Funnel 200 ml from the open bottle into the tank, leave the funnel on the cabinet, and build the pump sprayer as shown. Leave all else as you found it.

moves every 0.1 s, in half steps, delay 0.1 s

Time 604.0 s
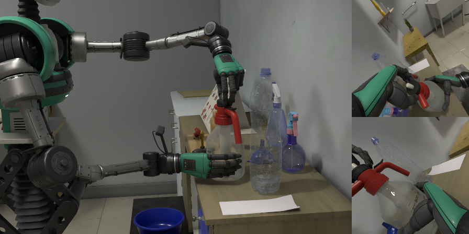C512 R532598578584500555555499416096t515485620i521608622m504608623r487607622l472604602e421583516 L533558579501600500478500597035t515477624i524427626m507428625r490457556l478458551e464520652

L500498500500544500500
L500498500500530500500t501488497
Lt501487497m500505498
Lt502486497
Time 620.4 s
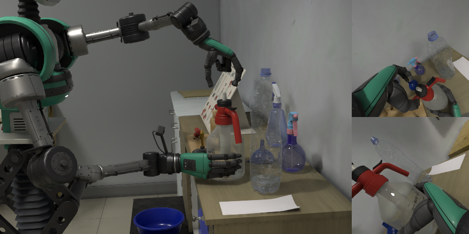C512 R532598578584500555555499416096t514484621i521608623m504607624r487607622l472603603e421583516 L532544580500600500401500487056t515489624i524417626m506418626r490460566l478461559e463504651

Rt501505501i500495502 L500502500
Rt501504501i499495502m500500499r500497501
Rt501503500i499496501r500498500l500498501 L500502498
hold
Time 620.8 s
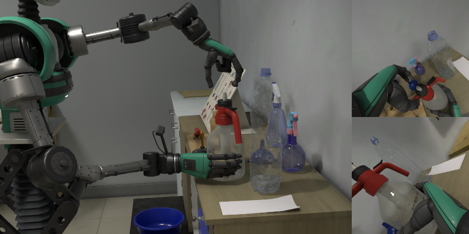C512 R532598578584500555555499416096t515484621i521609622m504608624r487607622l472604603e421583516 L532545580500600500401500487056t515489624i524417625m506418626r490460566l478461559e463504651

Ri500495502 L500500500
Rt500509503i500494502m500498501r500497501
Rt500514504i500492503m500497501 Lt500501500i500499500m500501499
Rr500497501 Lt500506501i498492501m499514494
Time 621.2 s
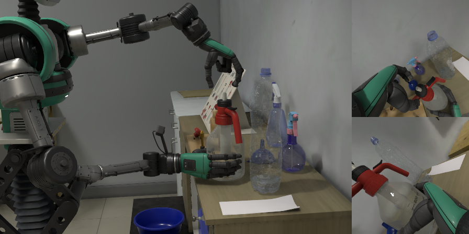C512 R532598578584500555555499416096t515483620i521608623m504607624r487606622l472603603e421583516 L533545580500600500401500487056t515489624i524417626m506418626r490460566l478461559e463504650

Lt500515501i495484501m499527480
Lt500520499i494481499m500533462
Ri500491503 Lt500517498i493485497m501525460
Rt499512503 Lt500510498m501512470
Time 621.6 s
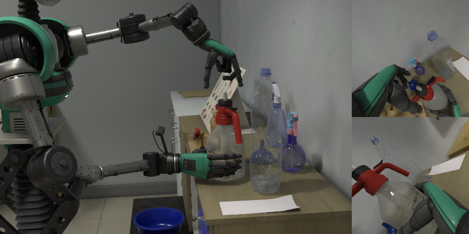C512 R532598578584500555555499416096t516484621i521609623m504607624r487606622l472603603e421583516 L532545580500600500401500487064t515502625i520402626m505445606r490460566l478461559e463504650

hold
Lm500501494
Li500501500
Rt498509502i500494502m500499501 L498506514500496502500t500495501i500506501
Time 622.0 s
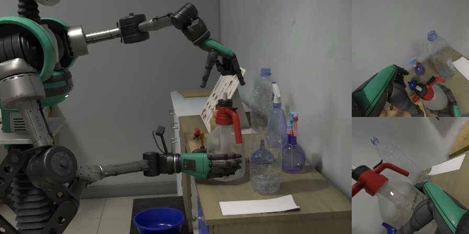C512 R532598578584500555555499416096t516484621i521609623m504607624r487606622l472603603e421583516 L533545580500600500401500487071t515512623i515395624m506457576r490460566l478461559e463504651

Rt498505501i500495501r500498501 L495514536502488502500t500489501i500511501
Rt498503500i500496501m500501500 L492526564504478504500t500488501i500511500
Rt498502500i500497501r501499500l501500500 L489534586504470506500t500487500i500507499e494506548
Rt499501500i500498501 L487540600504466508500t500488500i500508499e490506558
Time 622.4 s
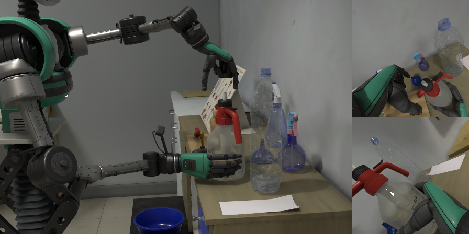C512 R532598578584500555555499416096t515483620i521608622m504608624r487607622l472603603e421583516 L531549589498600501403498477053t515501624i515409626m506457575r490460566l478461559e463505655

Rt500505501i500497501 L484542606504464508500t500493500i500506500m500500499e488512560
Rt501508502i500495502m500499500r500498501l500499501 L482544607504462508500t501479499i501521499m500500497r500499498l501500498e484514561
Rr500497501 L480544605504462508500t500499500i500502500m500499500r499500500l501500500
Rt501509502i499494502m500498500l499499501 L480544605504462506500t501487499i501512499m500500499r500500499l501500499
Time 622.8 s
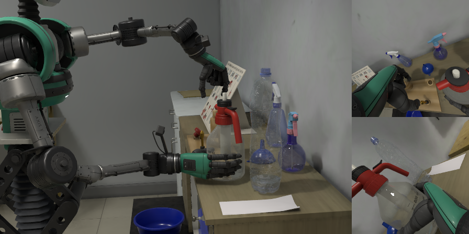C512 R532598578584500555555499416096t515484621i521609622m504608624r488607622l473604603e421584516 L527558611492600502412494452030t515485624i516423625m506457573r490460565l479461559e460508667

Rl499500500 L480546605504464506500t499508500i499491500m500500501r500500501l500500501
Rt500506502i500494502 L482548605502464506500m500500501
Rl500498501 L484548606502464508500e474516549
Ri500494502 L485550604502464508500t500504500e477514541
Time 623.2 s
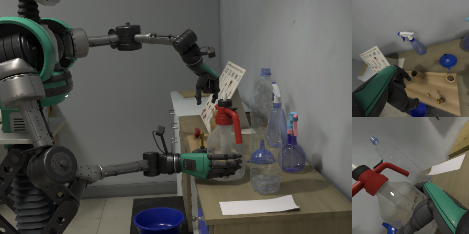C512 R532598578584500555555499416096t515484621i521609622m504608624r487607622l472604603e421583516 L522567633488599500428491431037t515489624i515417625m506456574r490460566l479461559e455512679

Rr500497501 L489548604502464506500e475518541
Rt500506501i500496501m500499500 L491550604502464506500e477520535
Rt499504500 L495554604502466508500e479520529
Rt499502500i500497501m501500500 L501552604504466508500e483518519
